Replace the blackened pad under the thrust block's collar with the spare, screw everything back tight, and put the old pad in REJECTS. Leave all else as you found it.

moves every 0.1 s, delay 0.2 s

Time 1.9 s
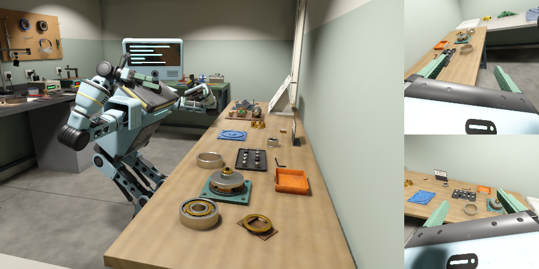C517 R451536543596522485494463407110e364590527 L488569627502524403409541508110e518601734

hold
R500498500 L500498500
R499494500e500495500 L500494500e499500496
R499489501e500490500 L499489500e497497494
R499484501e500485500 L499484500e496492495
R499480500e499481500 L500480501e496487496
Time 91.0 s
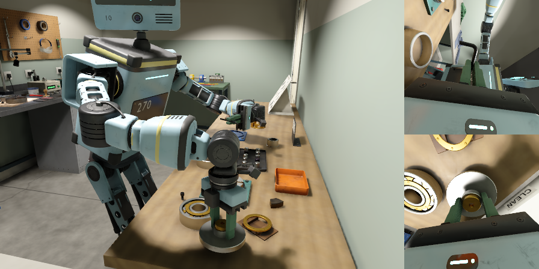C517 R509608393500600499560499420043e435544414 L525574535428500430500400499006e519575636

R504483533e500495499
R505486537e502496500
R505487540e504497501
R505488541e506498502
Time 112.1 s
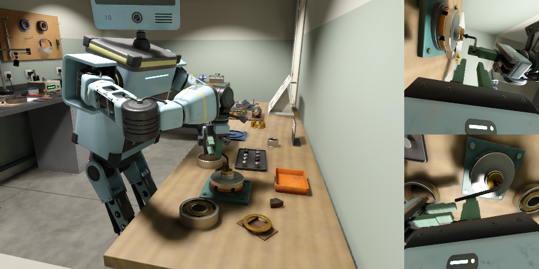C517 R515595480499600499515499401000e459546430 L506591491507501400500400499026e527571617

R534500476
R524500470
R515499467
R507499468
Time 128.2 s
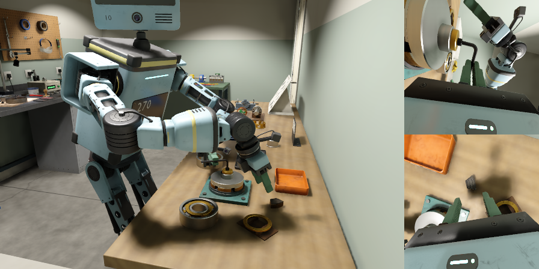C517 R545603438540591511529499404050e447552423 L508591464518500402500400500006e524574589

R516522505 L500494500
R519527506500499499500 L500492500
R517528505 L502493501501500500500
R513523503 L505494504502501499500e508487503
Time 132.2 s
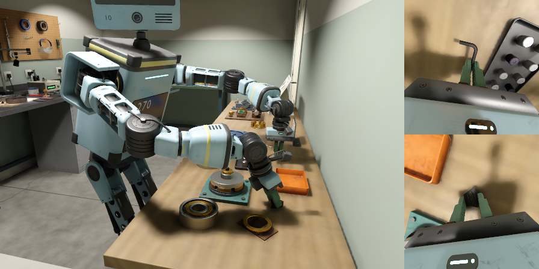C517 R555619441540591512531499405029e457558433 L580616530499600499401499513006e537539591

L500506500
hold
hold
L500501500
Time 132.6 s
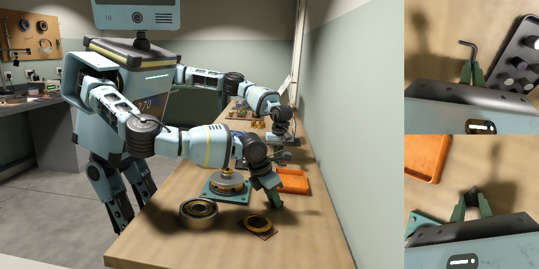C517 R555619441540591512531499405029e457558433 L580620531500600500401500514006e536541590

L500502500
hold
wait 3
L500501500500500500524
hold
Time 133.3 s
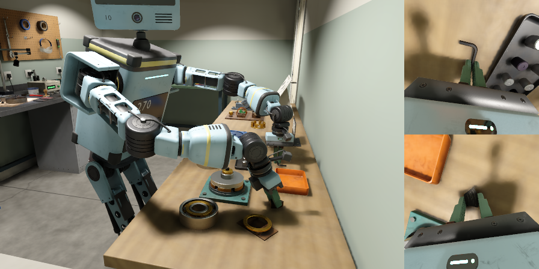C517 R555619441540591512531499405029e457558433 L580620531500600500401500514006e536542590

hold
hold
L499500500
L499496500
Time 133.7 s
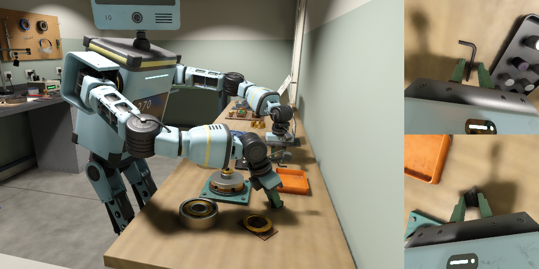C517 R555619441540591512531499405029e457558433 L580620531500600500401500514030e536542590

L499490500
R500497500 L500480501499500499500e503484507
R501492501 L498474502498500497500
R503483506500502500500 L495472503497500494500
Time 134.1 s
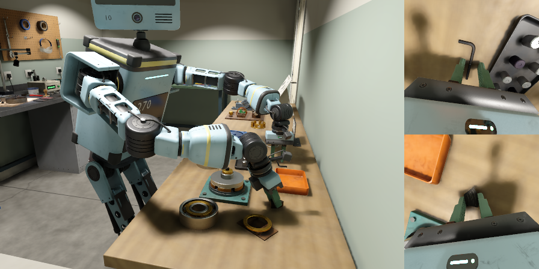C517 R555619441540591512531499405029e457558433 L580616531501600499401501514030e537538591

R506478513500505500500 L492474505495500491500
R512476522500509500500 L491474507493500488500
R518478529500512501500 L489476507491500486500
R521484536500514501500 L488478507491500487500
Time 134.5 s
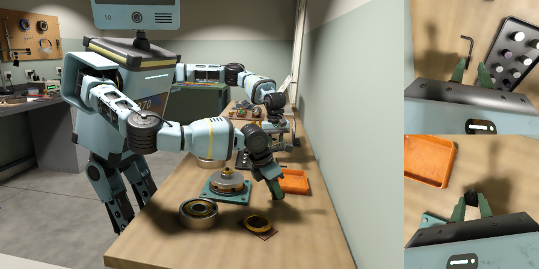C517 R558610446541591509524499403029e460554434 L577605533514599492402515513030e538529604

R524489539500516500500 L489481507493500488500
R523493539500516500500 L492485504495500491500
R521494534500514499500 L495490502496500494500
R515496526500511499500 L497495501
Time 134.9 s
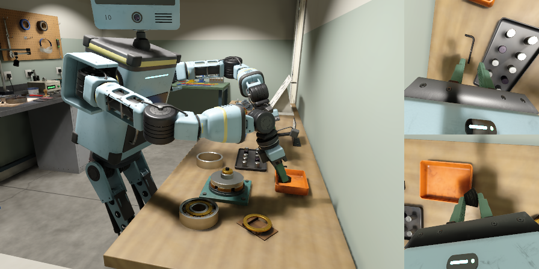C517 R568605462542591500501499400029e471551445 L572596535531593482406533510030e537523617

R510497516500507499500
R505498507500503500500
R501499502500501500500
hold
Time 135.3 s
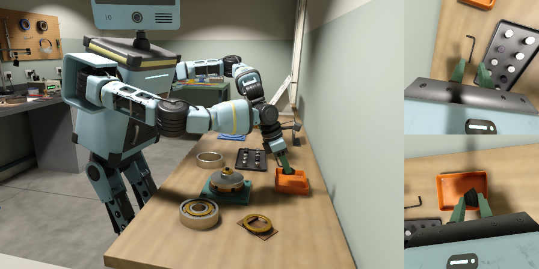C517 R573604470542591495490499401029e476550453 L572595536533592480407536510030e537522619

R500500500
hold
hold
hold
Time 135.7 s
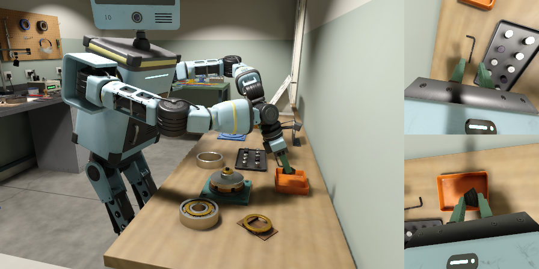C517 R573604470542590495490499401029e476550454 L572595536533592480407536510030e537522619

hold
hold
hold
R499499499
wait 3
R501505500
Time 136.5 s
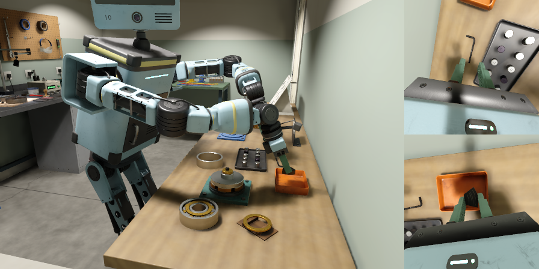C517 R573604470542590495490499401029e476550453 L572595536533592480407536510030e537522619

R502510500
R502517500
R503521499
R503523499
R502520500
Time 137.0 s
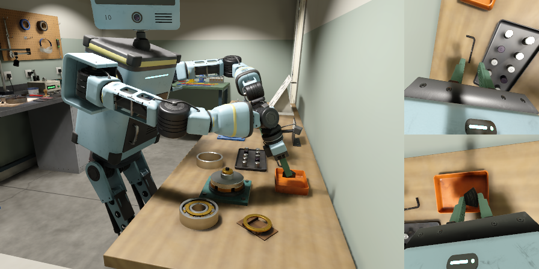C517 R574608470542591495490499401029e476552455 L572595536533592480407536510030e537522619

R501514500
R500508500 L500500500
R500503500
hold
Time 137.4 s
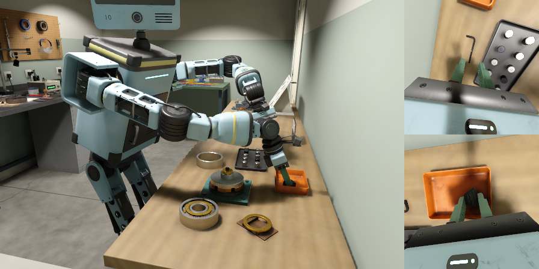C517 R574617469542590495490499401029e477556459 L572595536533592480407536510030e537522619

hold
hold
R500501500
hold
R500501500
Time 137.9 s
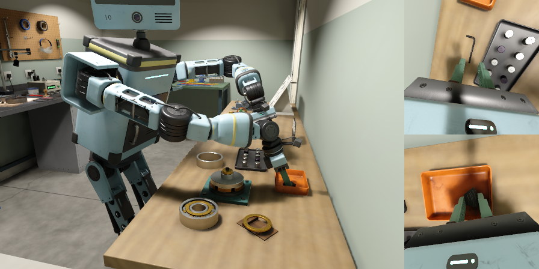C517 R574618469542590495490499401029e477556459 L572595536533592480407536510030e537522619

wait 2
R500501500500500500511
hold
R500501500
hold
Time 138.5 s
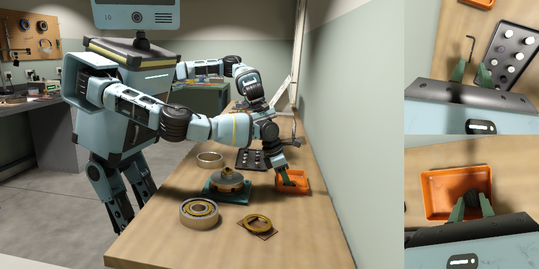C517 R574618469542590494490499401040e477556459 L572595536533592480407536510030e537522619

R499498500
R497494500
R494487500
R490480501
R486473501500500501500
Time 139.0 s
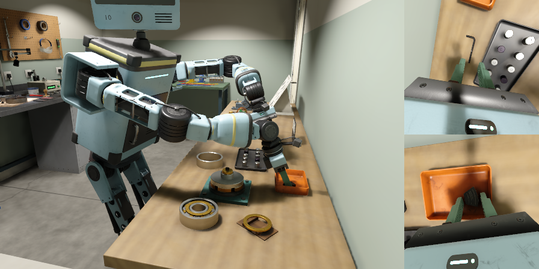C517 R574617470542590494490499401040e476556458 L572595536533592480407536510030e537522619

R483468502500500502500
R482465502500500502500
R482467502500500502500
R485473501500500502500
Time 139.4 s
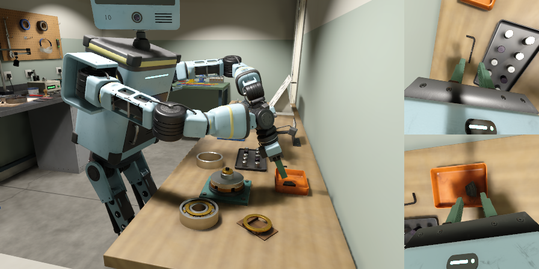C517 R569606470541591494490499401040e473552449 L572595536533592480407536510030e537522619

R489481501500500502500
R494489501
hold
hold
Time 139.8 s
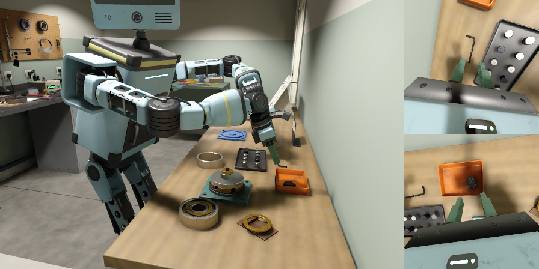C517 R562594471539592494489498401040e471547443 L572595536533592480407536510030e537522619

hold
hold
hold
hold
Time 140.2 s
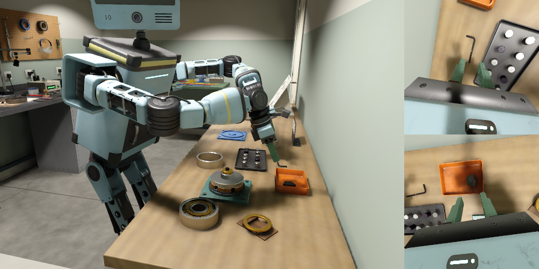C517 R562593471539592494489498401040e470546443 L572595536533592480407536510030e537522619

hold
hold
hold
hold
